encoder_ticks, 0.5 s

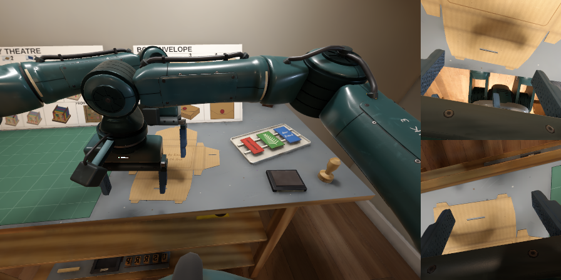R joints 104 0 -88 94 104 -82 94, 342 123 84, -1 14 -99, -2 99 14, 98. L joints 103 20 -97 77 120 -105 -128, 444 87 86, -38 4 -92, -12 -99 0, 110. Torso joints 253. Base. Head -6 38. Camera 115 -9 373, 78 -8 -62, -10 -99 0
3231,2044,1042,3123,3230,1113,3115,98,3221,2276,942,2926,3417,858,590,110,253,0,0,2048,1980,2481

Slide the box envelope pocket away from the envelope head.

3252,2034,1028,3102,3281,1041,3187,98,3221,2276,942,2926,3417,858,590,110,253,0,0,2048,1980,2480
